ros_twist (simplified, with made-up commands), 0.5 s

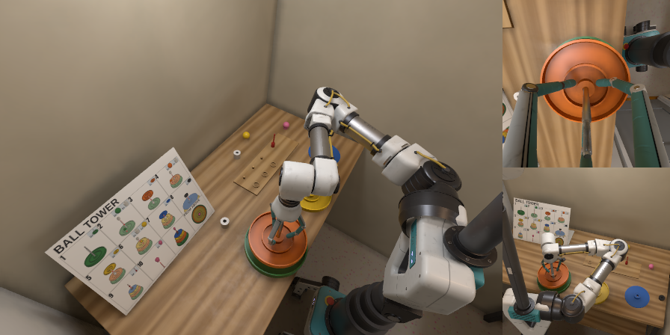R 395 -6 91, -1 2 -100, -74 67 2, 47, tips 0 -31 199, 26 14 199, -26 15 200. Base. Camera 357 387 862, 24 -60 -76, -91 -42 5

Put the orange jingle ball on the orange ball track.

twist: {linear: {x: 0.000, y: 0.000, z: 0.191}, angular: {x: 0.00, y: 0.00, z: 0.00}}
gripper: {position: 0.050}
thumb: {thumb_x: 0.000, thumb_y: 0.000, thumb_z: 0.002}
index: {index_x: 0.001, index_y: 0.002, index_z: 0.000}
middle: {middle_x: 0.000, middle_y: 0.000, middle_z: 0.000}
cmd_vel: {linear: {x: 0.000, y: 0.000}, angular: {z: 0.000}}
